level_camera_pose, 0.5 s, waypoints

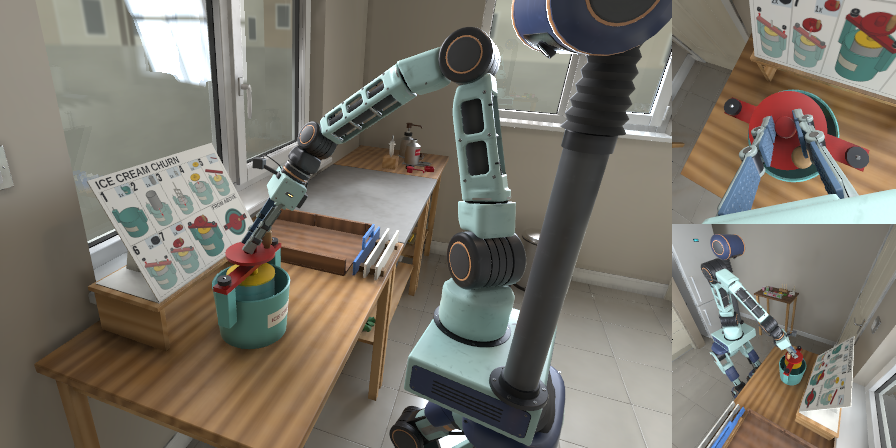R -181 438 885, -53 84 -14, -25 0 97, 28. Base. Camera 687, 2 40 92, 100 -4 0
R455610471447584486475500597028 B500500500

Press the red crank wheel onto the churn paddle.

R455614471447584486475500597020
